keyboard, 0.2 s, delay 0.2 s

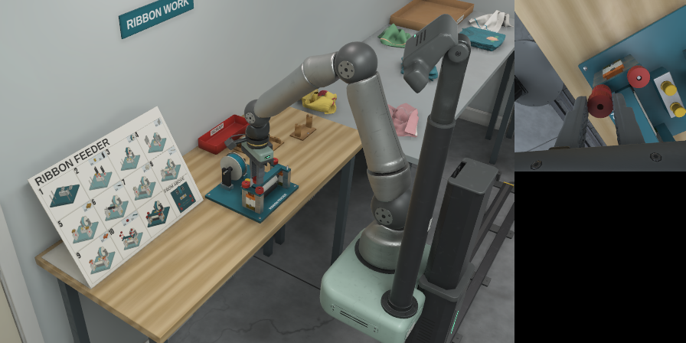R 11 1021 1401, 0 100 0, -51 0 86, 25. Base. Camera 1174, 1 58 81, 100 -1 0

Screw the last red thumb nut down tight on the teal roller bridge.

> d20 w27 q19 x5
